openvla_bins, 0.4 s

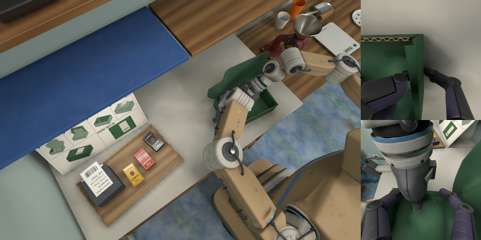R 202 -44 1023, -65 59 48, -50 -81 33, 75, tips 0 -43 146, 0 48 147. L 193 -12 1093, 6 20 98, -88 48 -5, 8, tips 0 13 145, 0 -11 145. Base. Camera 1874, 0 -38 -93

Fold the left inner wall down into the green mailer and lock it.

128 127 126 128 128 128 144 128 127 128 128 126 128 129 128 128 128 128 128 0 128 128 128 128 129 128 128 128 128
